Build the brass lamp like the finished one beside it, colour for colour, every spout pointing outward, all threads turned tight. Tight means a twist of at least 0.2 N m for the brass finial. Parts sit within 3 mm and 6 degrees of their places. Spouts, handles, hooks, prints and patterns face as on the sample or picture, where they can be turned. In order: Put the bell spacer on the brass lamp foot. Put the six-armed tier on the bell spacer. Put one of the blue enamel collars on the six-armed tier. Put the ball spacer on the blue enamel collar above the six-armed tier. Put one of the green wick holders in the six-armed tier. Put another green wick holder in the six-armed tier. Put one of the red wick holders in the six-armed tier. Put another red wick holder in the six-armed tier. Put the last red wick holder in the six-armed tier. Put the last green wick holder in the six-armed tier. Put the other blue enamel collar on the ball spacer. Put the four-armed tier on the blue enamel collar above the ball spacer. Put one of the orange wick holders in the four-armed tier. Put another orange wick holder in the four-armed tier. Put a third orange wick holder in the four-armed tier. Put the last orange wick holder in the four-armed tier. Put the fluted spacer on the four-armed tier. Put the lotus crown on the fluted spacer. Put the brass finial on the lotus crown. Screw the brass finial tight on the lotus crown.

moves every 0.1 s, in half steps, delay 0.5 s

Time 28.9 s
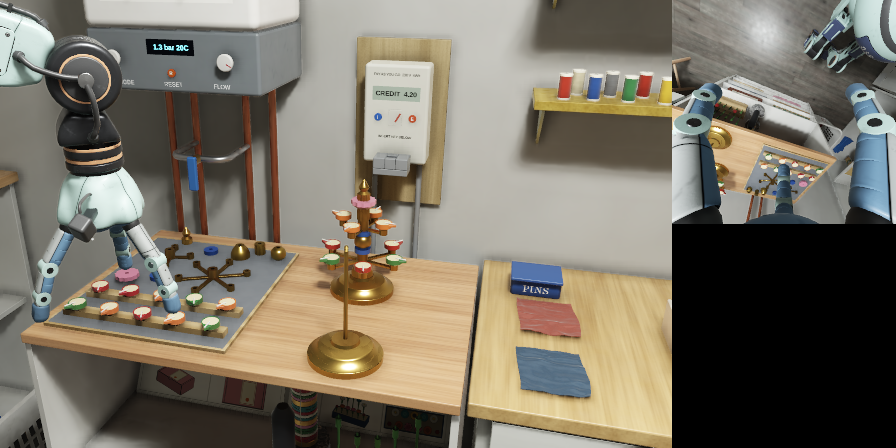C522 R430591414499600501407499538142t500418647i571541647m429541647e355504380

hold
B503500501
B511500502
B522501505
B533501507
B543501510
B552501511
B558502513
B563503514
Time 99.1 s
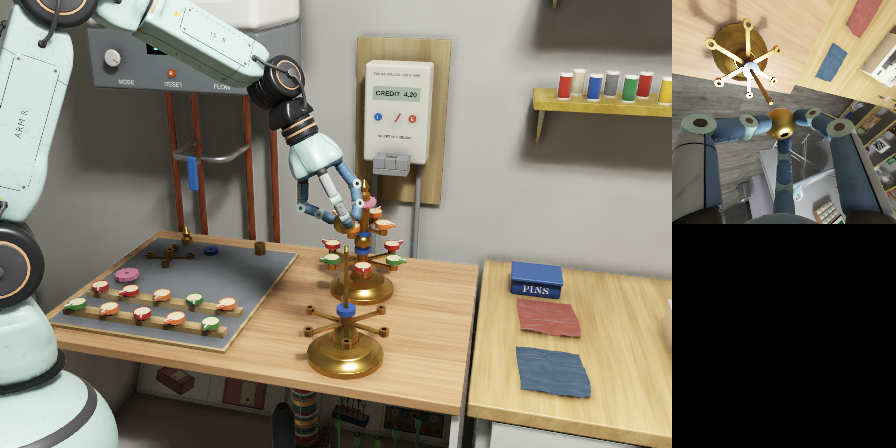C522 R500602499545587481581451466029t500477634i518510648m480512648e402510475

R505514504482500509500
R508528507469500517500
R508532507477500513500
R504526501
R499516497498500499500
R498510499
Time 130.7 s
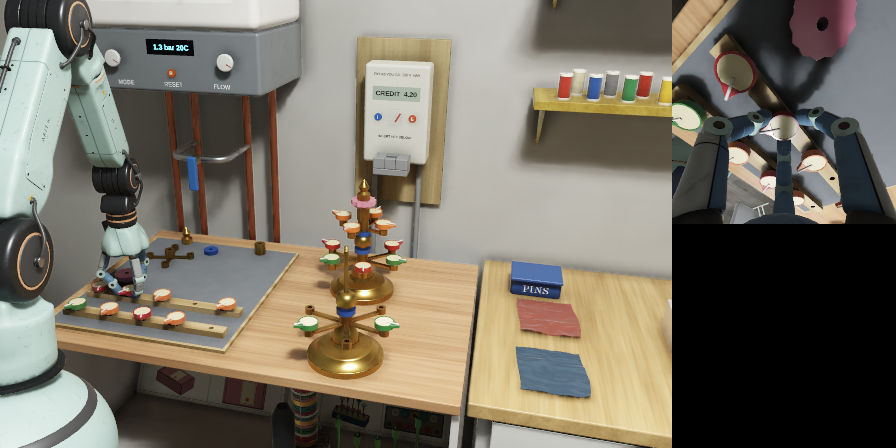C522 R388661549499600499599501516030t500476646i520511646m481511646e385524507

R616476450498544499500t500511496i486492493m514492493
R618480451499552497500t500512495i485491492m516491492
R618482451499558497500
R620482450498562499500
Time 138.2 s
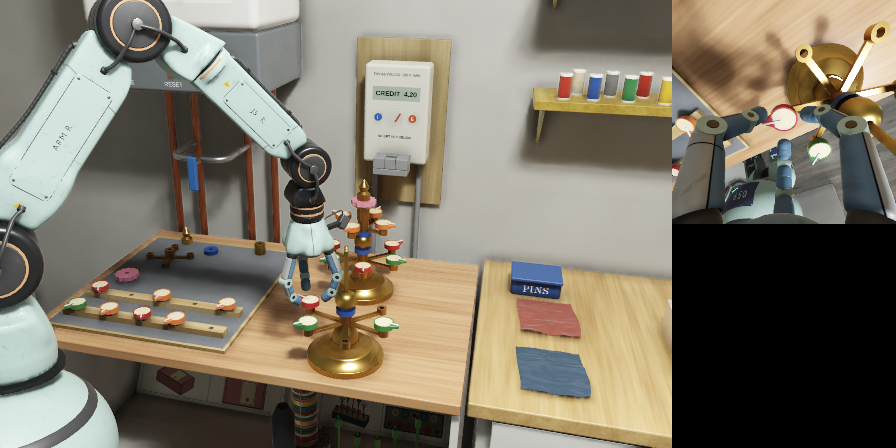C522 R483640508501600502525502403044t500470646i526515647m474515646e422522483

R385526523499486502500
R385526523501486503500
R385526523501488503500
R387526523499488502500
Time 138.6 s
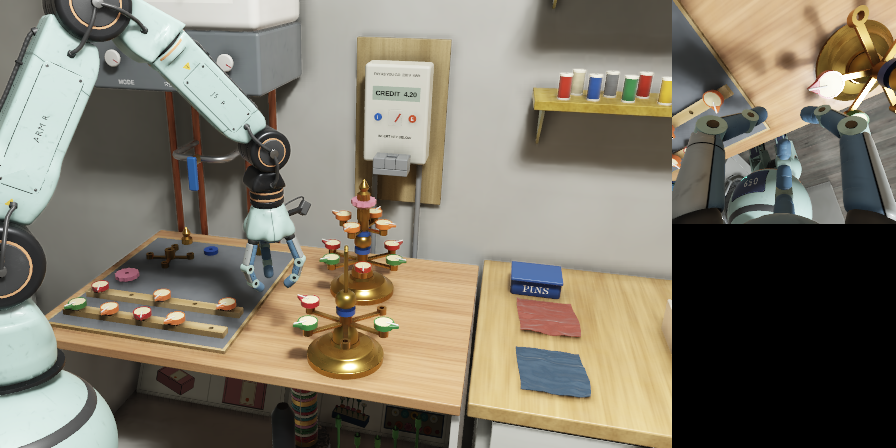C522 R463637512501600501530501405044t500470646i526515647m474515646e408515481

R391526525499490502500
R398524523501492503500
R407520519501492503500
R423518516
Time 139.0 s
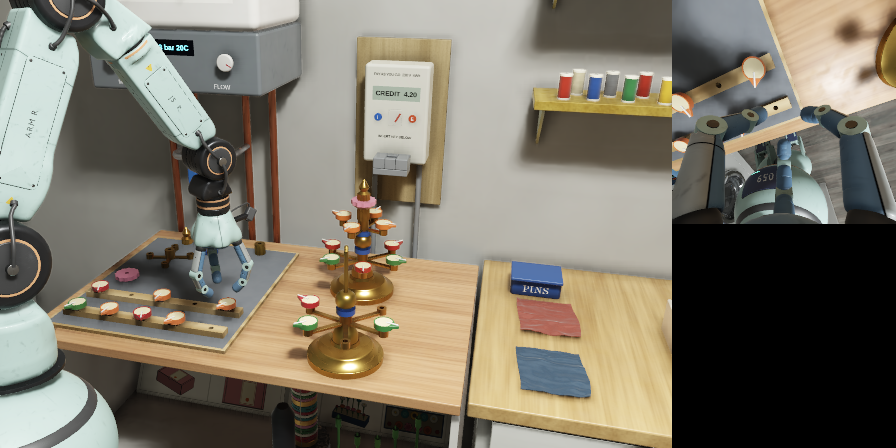C522 R438643517501600501539500408044t500470646i526515647m474515646e398512482

R439514513499496502500
R454510510
R477506507
hold
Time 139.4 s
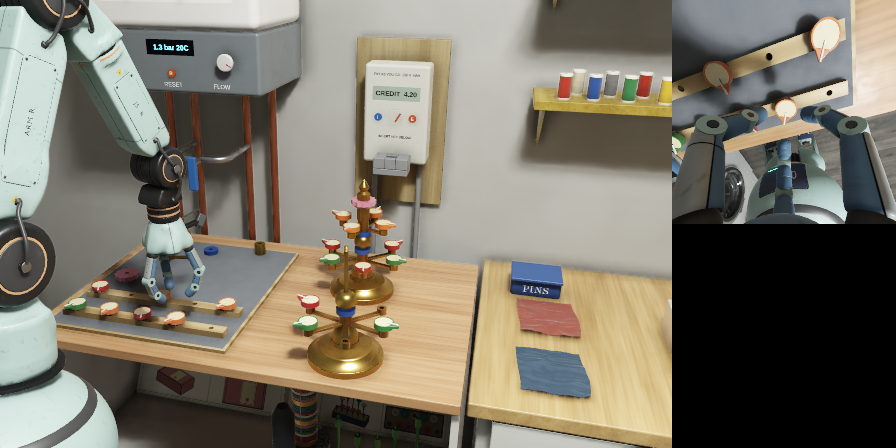C522 R415649522501600500546500411044t500470646i526515647m474515646e392511484

R500500500
hold
hold
hold
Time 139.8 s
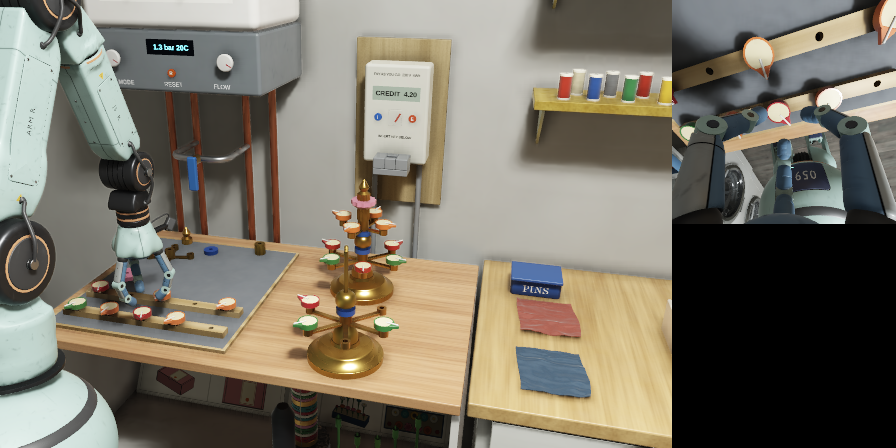C522 R401652524501600500549499413044t500470646i526515647m474515646e388512487

hold
hold
R500518500
R499534502
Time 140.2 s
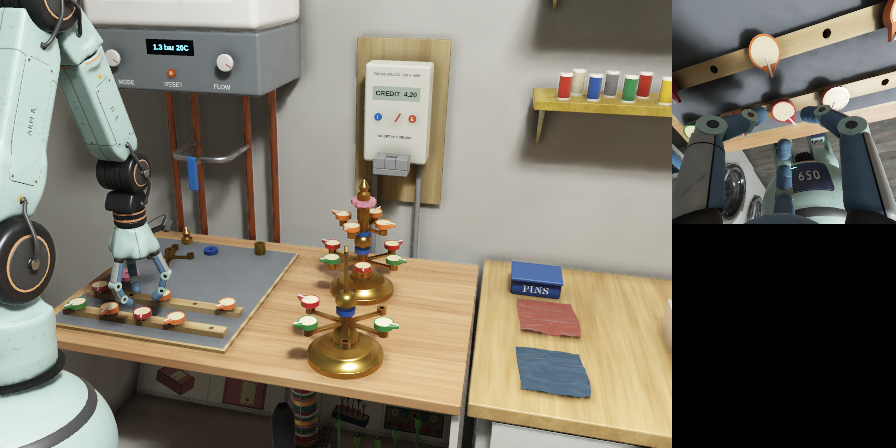C522 R400652525500600500549500413044t500470646i526515647m474515646e388512487

R499538502
R502530501
R500526500
R500520500
R500510500
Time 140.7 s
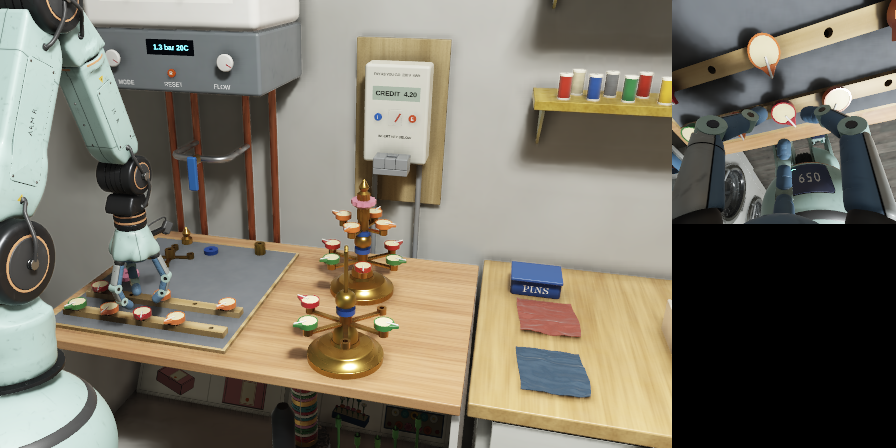C522 R400654525500600500549500413044t500470646i526515647m474515646e388513488

hold
hold
R500500500
Rt500505500i496497500m504498500
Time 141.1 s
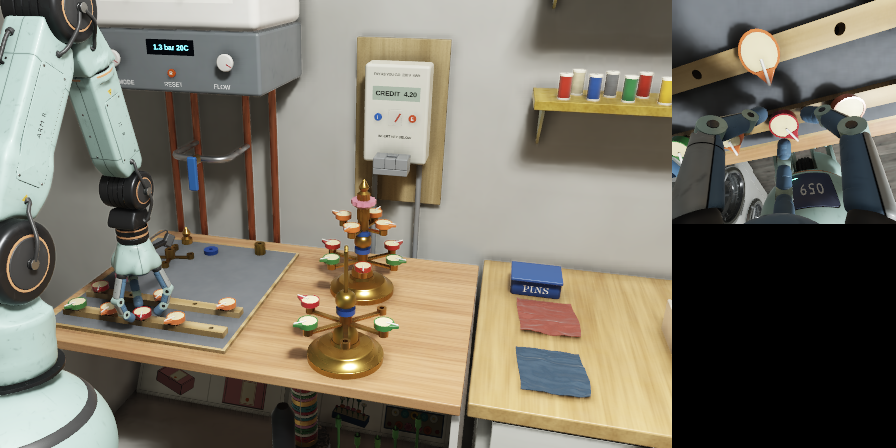C522 R400661525500600500549500413044t500470646i526515647m474515646e390517496

hold
Ri496497500m504498500
Rt500505500i495498500m504497500
Ri495498500m504497500
Rt500502500i495498500m501499500
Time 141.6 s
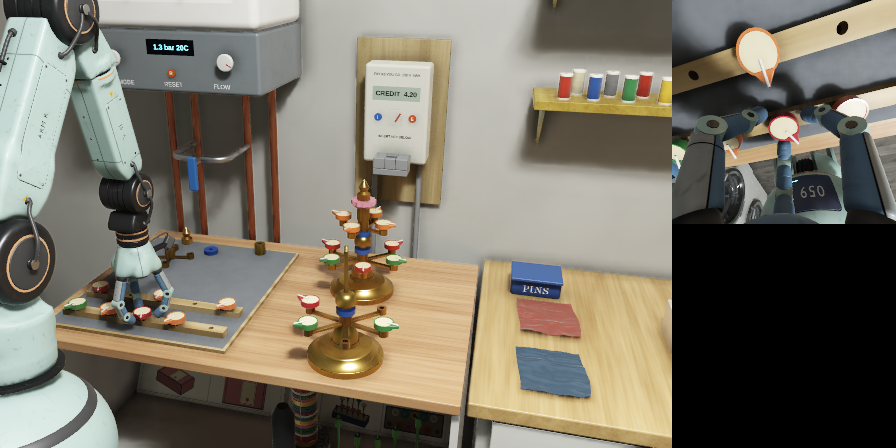C522 R400662525500600500549500413044t500470646i526515647m474515646e391518497

Rt500503499i496497498m504497498
Rt500508497i490494495m511494495
Rt500513494i484490491m517491491
Rt500513494m517491492
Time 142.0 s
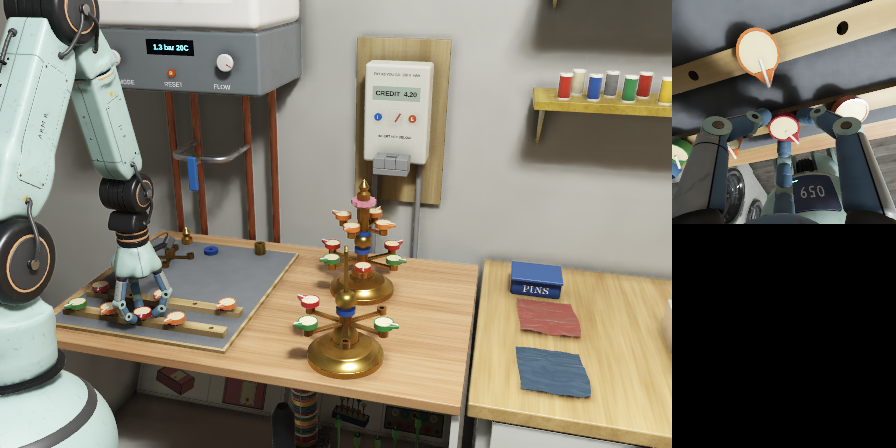C522 R400662525500600500549500413034t500475646i522512647m478513647e391518497

hold
hold
R502480501499498502500
R508462501499494502500
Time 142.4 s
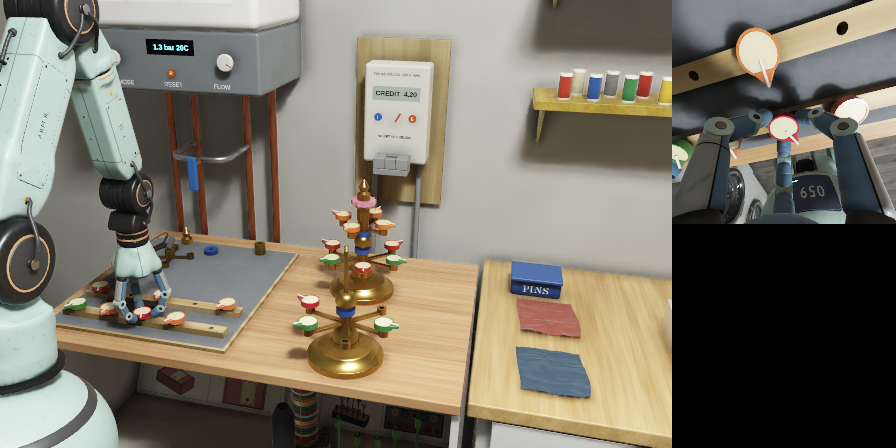C522 R400662525500600500549500413031t500476647i520511647m479512646e391518497

R539452498500486500500
R571454496500478500500
R598460497500470500500
R613464498500462500500
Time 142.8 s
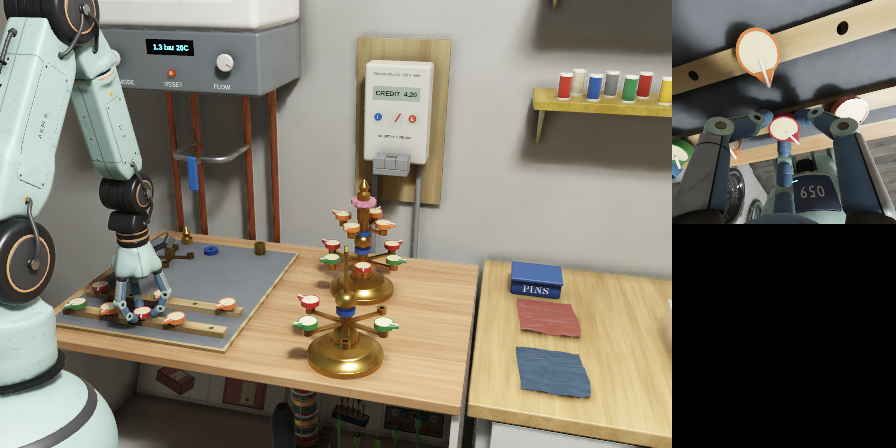C522 R400662525500600500549500413030t500477646i519511646m480512646e391518497

R617470497500456500500
R621474496501450498500
R622476494499444497500i484492492m515490493
R620478494499440497500
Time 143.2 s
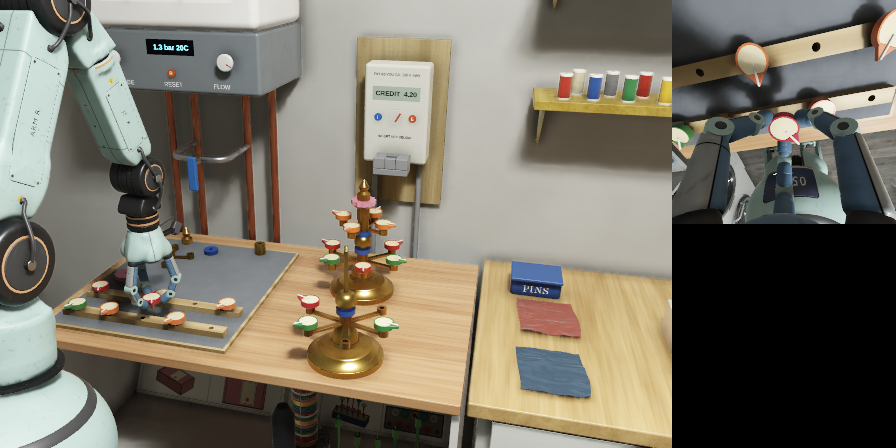C522 R408653524499600500557500418030t500477646i519511646m480512646e391513488

R620480496501436498500
R622480494501432498500
R620482494501430498500
R622484494499430497500
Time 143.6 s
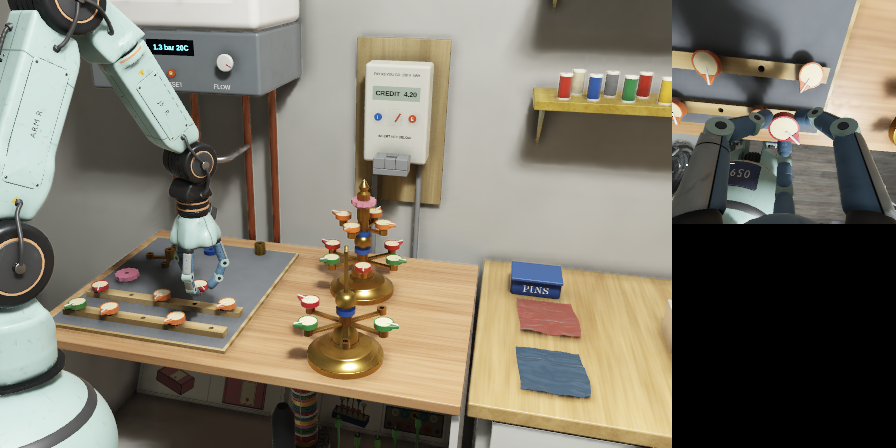C522 R433646524498600501580502440030t500477646i519511646m480512646e399514486

R622486494499434497500
R622486494501436498500
R623484493500440500500
R621484492501448498500
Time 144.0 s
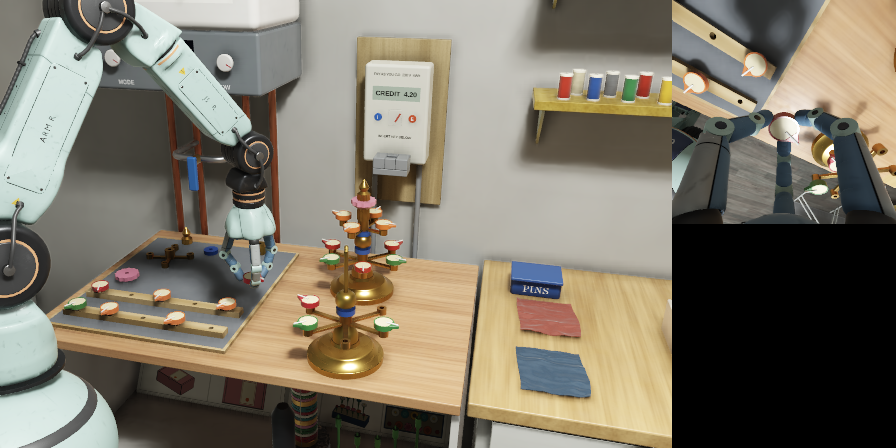C522 R459641523498600501599502483030t500477646i519511646m479512646e410518487

R614488486501456498500
R606490479501462498500
R584494463501468498500
R556500451501476498500
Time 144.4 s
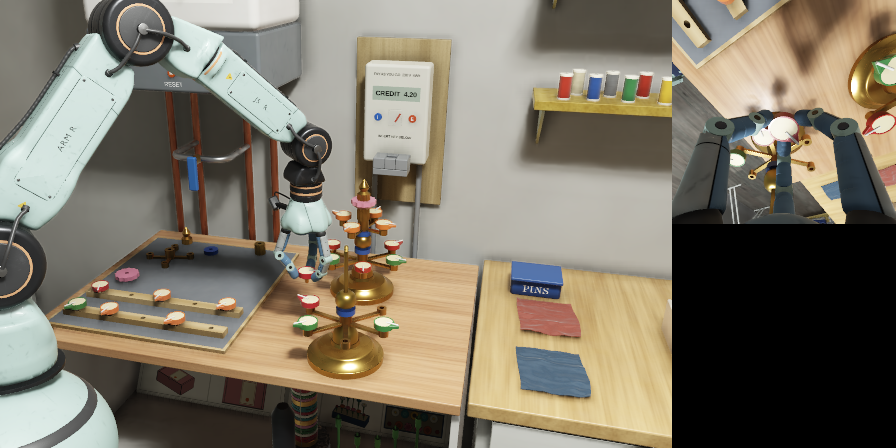C522 R485637522498600501594501533030t500478646i519511646m479512646e423526488

R525502451501482498500
R503506459501488498500
R496504475
R497502491498498499500i485490492m516490492
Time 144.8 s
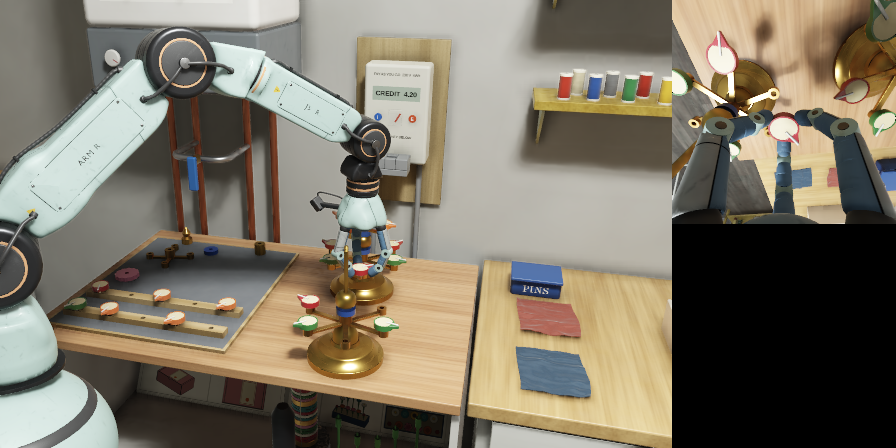C522 R510634519498600501578501563030t500478646i519511646m479512646e438537487

hold
hold
hold
hold
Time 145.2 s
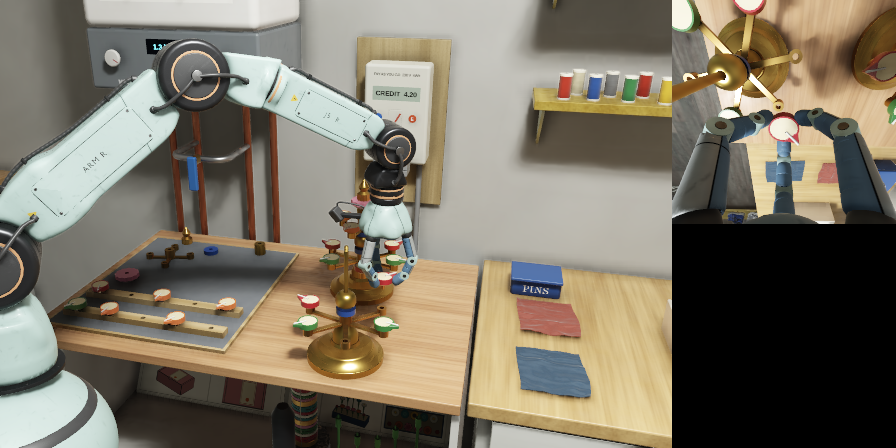C522 R518635509499600501567500574030t500478646i519511646m479512646e442539483

hold
R502518501
R502536501
R500540500
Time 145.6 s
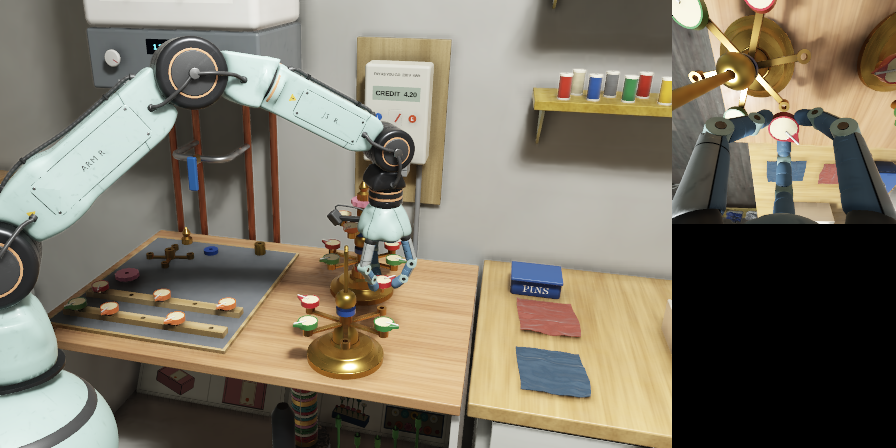C522 R517635508499600500567500574030t500477646i519511646m480512646e442539483

R500534500
R500524500
R500516500
R500512500
R500510500
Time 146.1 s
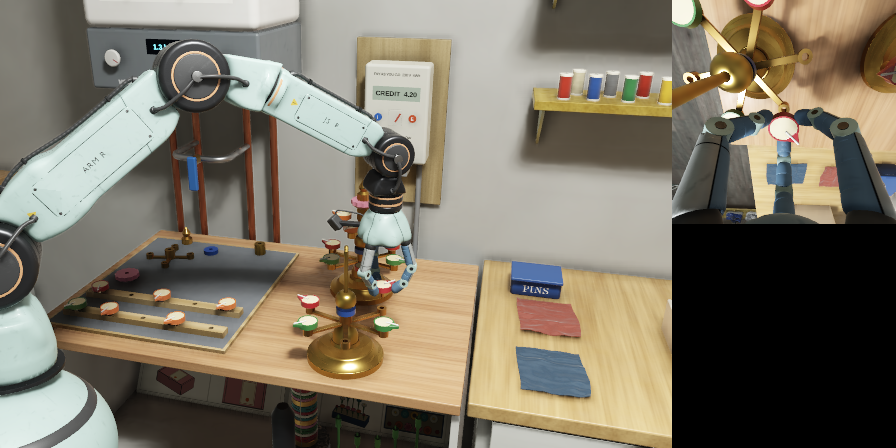C522 R517639508499600500567501574030t500477646i519511646m480512646e443540483

R500506500
hold
hold
hold
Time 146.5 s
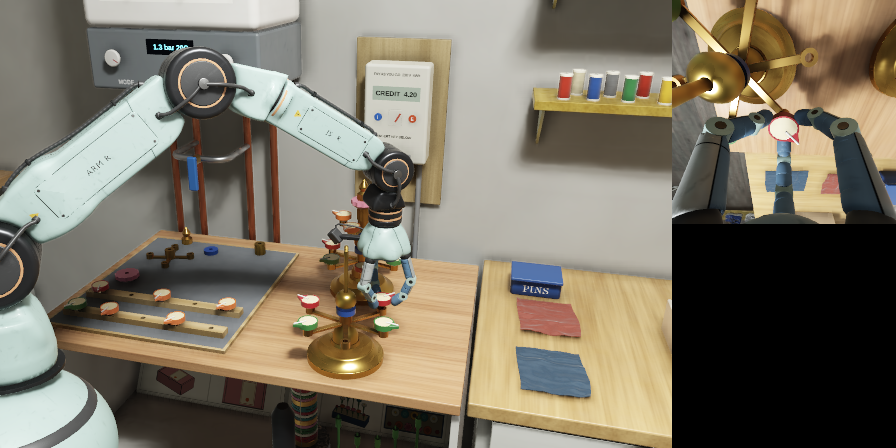C522 R518644508499600500567501574030t500477646i519511646m480512646e445542484

Rt500506498i492495497m508495497
Rt500501500i499500500m501500500
Rt500498500i502501500m498501500
Rt500496500i503502500m496502500
Rt500496499i504502499
hold
Rt500498500i503502500
Rm499501500
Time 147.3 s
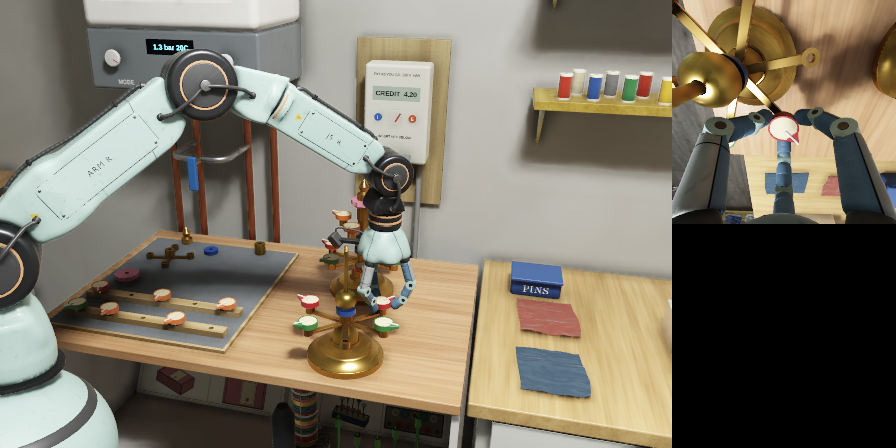C522 R517646508499600500567501574031t500476647i520511647m479512646e445543484

Rt500499501
hold
Rt500499500
hold
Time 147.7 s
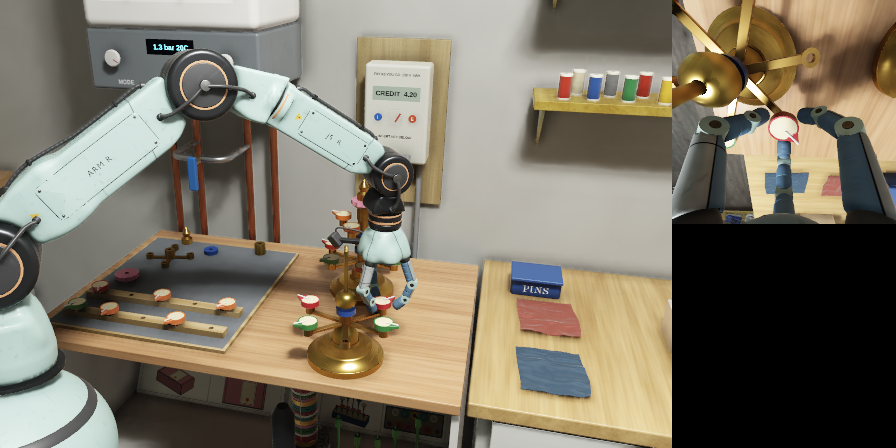C522 R518646508499600500567501574039t500472646i523513646m476514646e445543484

hold
R501474503500502500500i501501500m499500500
R503448509
R511448544500504500500
R508468577500506500500
R462492576500506500500
R406502555500508500500
R373504533500508500500
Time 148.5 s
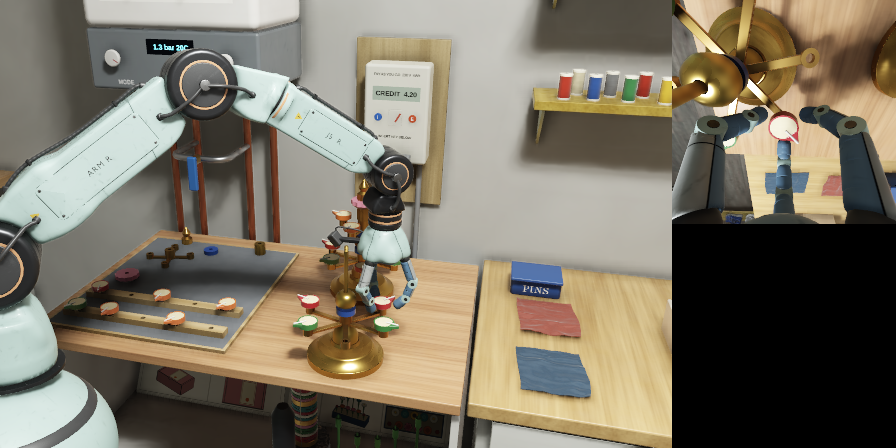C522 R518644508499600500567501574043t500470646i525514646m475515647e445542484

R369506519500510500500
R370508516502510501500
R368508515501512503500
R368506515499514502500
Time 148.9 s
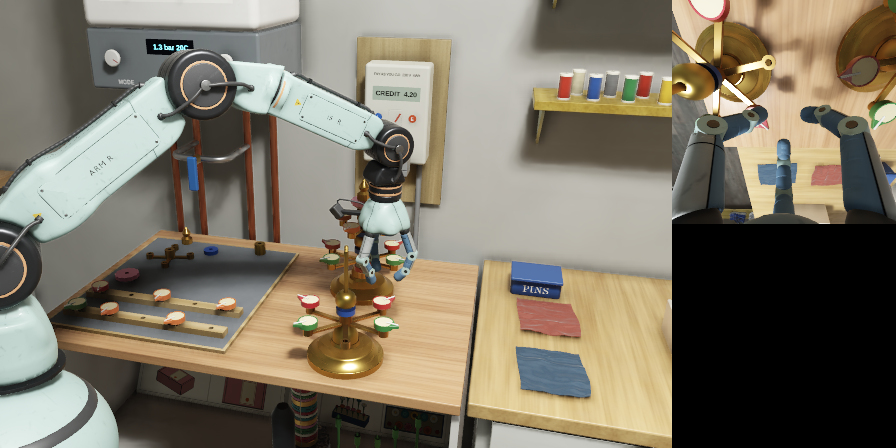C522 R516637521499600500570501572044t500470646i526515646m474515647e442542489

R370506516499514502500
R372508516499514502500
R370508516499514502500
R370508516499514502500
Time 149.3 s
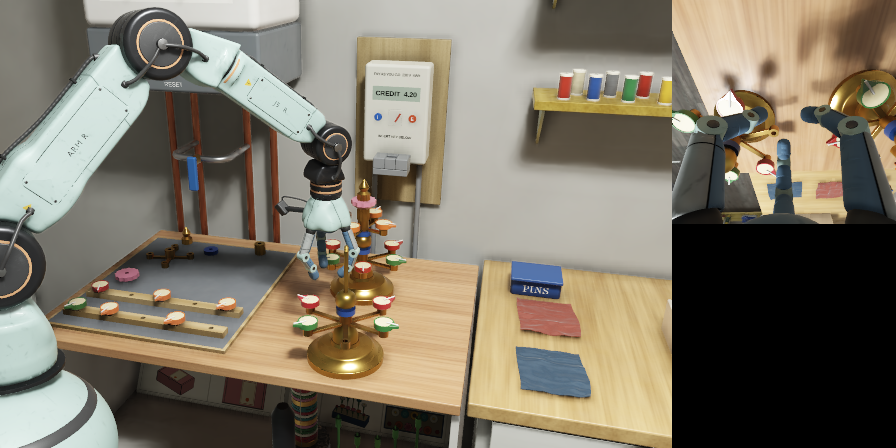C522 R488638526500600500575500566044t500470646i526515646m474515647e425528490

R368508515501514503500
R368508517501514503500
R370506518499514502500
R370508522499514502500
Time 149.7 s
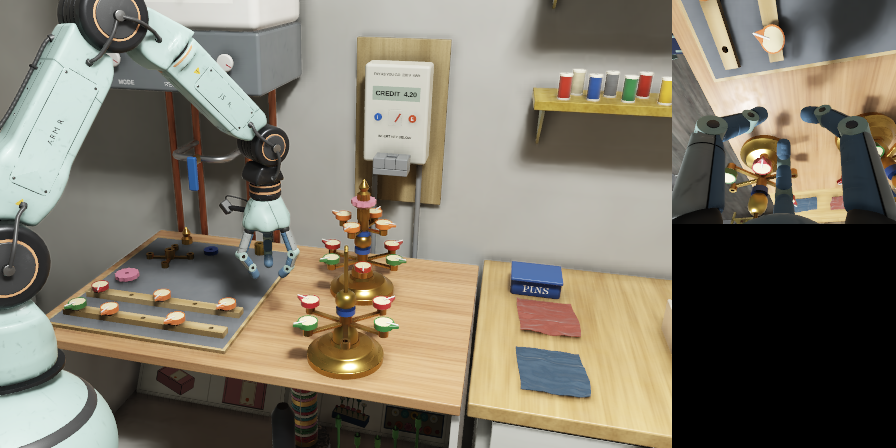C522 R460640529500600500582500558044t500470646i526515646m474515647e410519489

R371512526502512501500
R375516534502510501500
R375518540499510502500
R380522549499510502500
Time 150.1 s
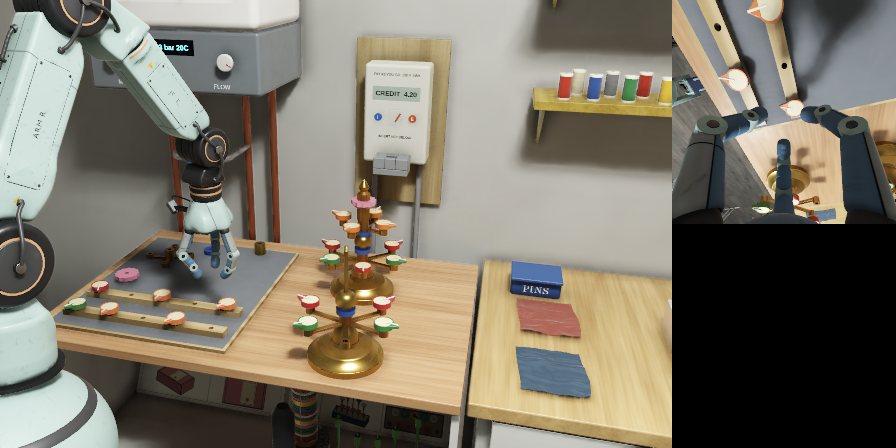C522 R431642532500600500587500549044t500470646i526515646m474515647e397514487

R389526554501508503500
R403524552501506503500
R416522548501504503500
R439516537501504503500
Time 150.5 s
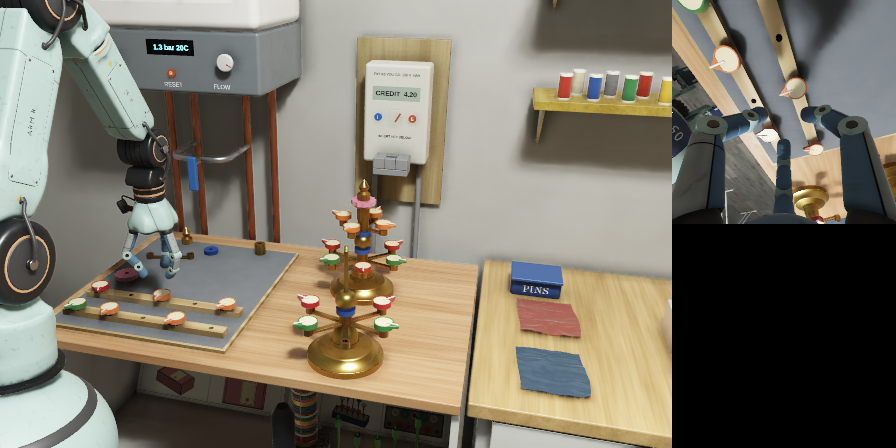C522 R404644537501600500591499541044t500470646i526515646m474515647e388512488

R455514527
R476508515
hold
hold
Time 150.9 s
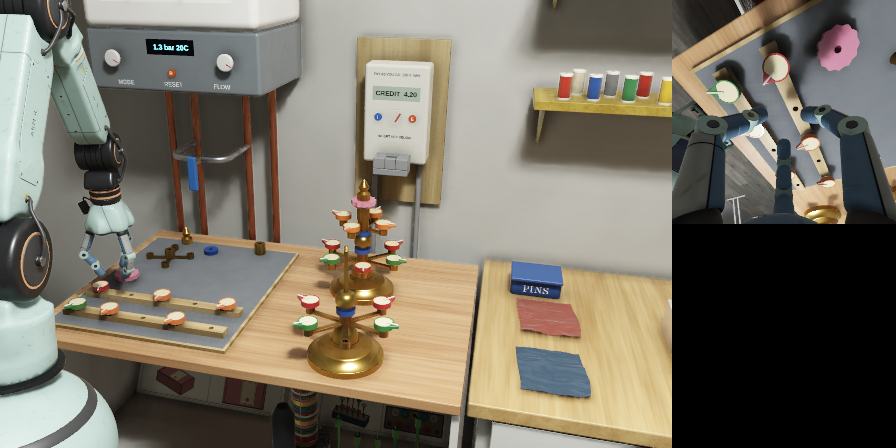C522 R380649547501600499594500535044t500470646i526515646m474515647e381517497

hold
hold
hold
hold
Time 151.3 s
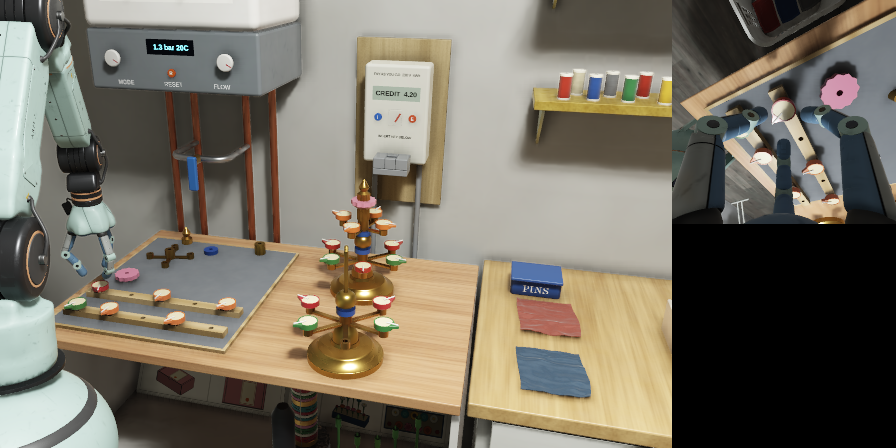C522 R370652553500600499594500533044t500470646i526515646m474515647e377520502

R500516500
R500532500
R499538502
R499532502
R500526500
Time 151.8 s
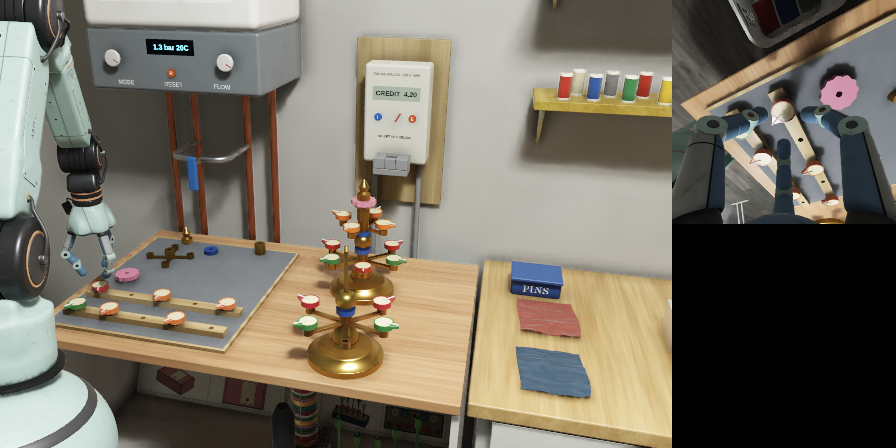C522 R370652553500600500594500533044t500470646i526515646m474515647e377520502

R501520498
R500512500
hold
hold
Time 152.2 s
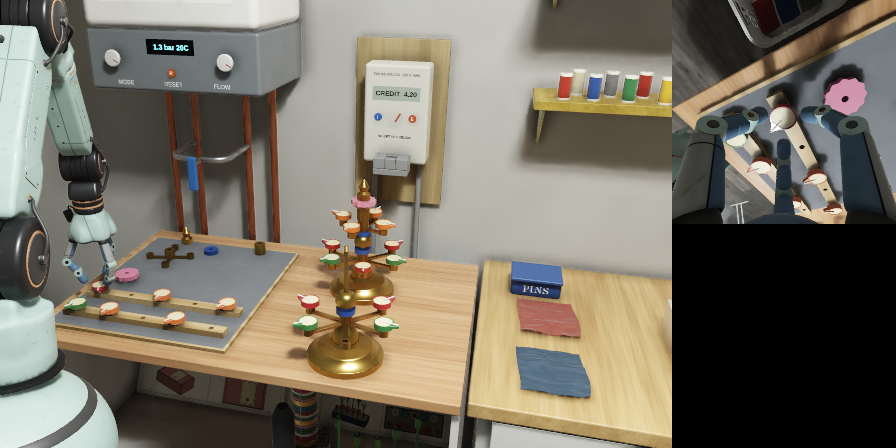C522 R370657553500600499594500533044t500470646i526515646m474515647e376523506

hold
Rt500505500i496498500m504498500
hold
Ri496498500m504498500
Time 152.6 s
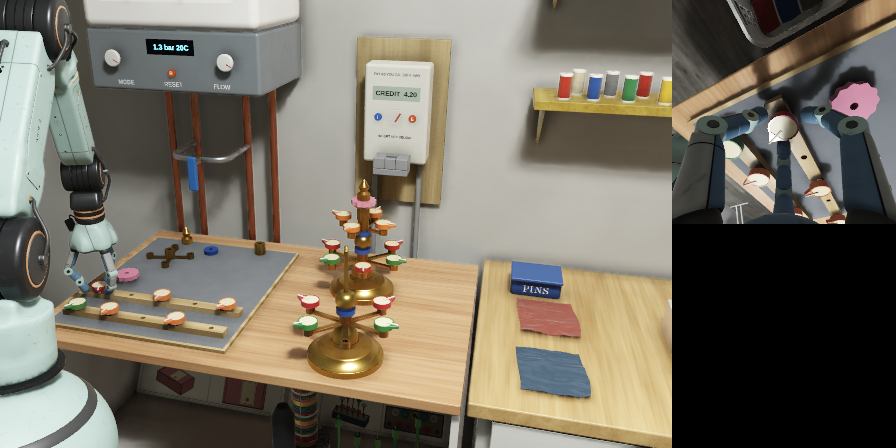C522 R370662554500600500594500533044t500470646i526515646m474515647e376525509

Rt500505500i496497500m504498500
Ri496497500m504498500
Rt500505500i496497500m505497500
Rt500502499i497498499m504498499
Rt500507496i491495495m510494495
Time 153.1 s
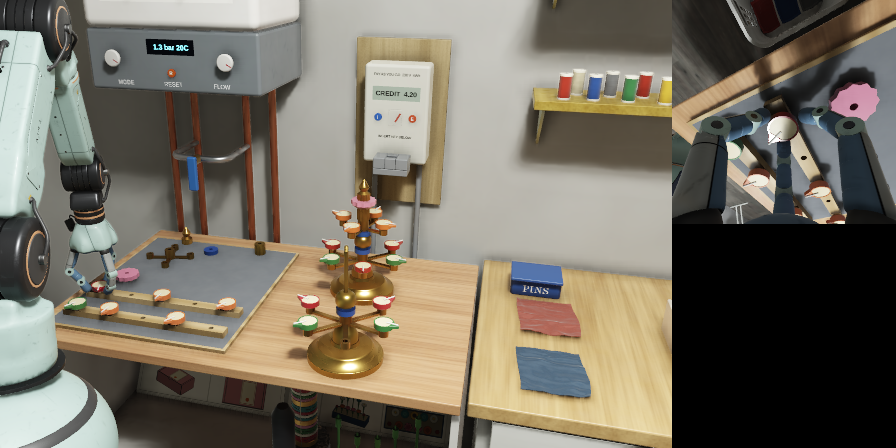C522 R370662554500600500594500533037t500474646i523514646m477513647e376525509

Rt500512494i485491492m516491491
Rt500513494i484491492m517490491
Rm516491492
hold
hold
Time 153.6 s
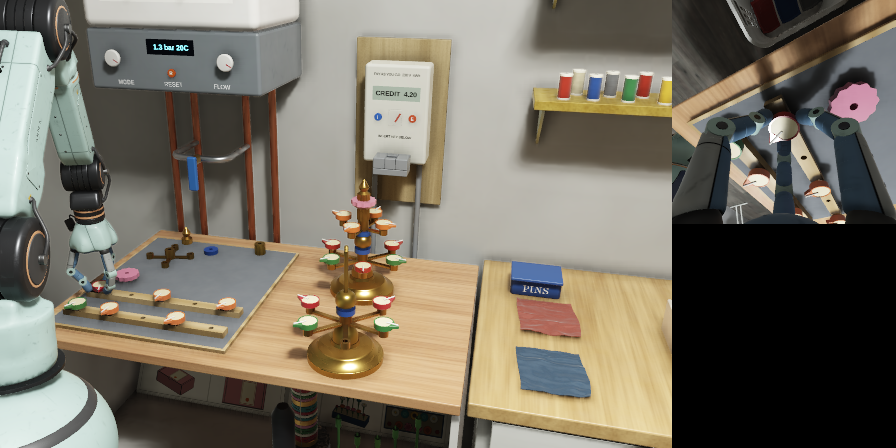C522 R370662554500600500594500533032t500477647i521512647m479512648e376525509

R503480499
R509460492
R532452473500502500500
R559456450
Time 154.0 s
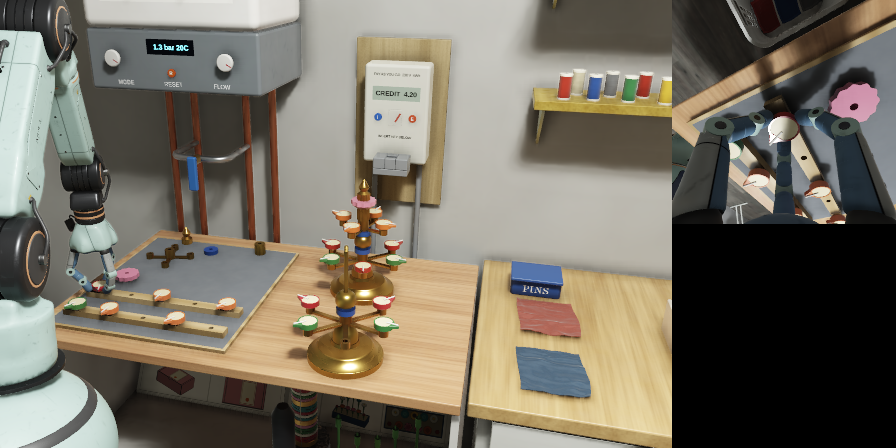C522 R370662554500600500594500533030t500478646i520511646m480512646e376525509

R579462434500502500500
R591470423498504499500
R592476419498504499500
R594478420498504499500
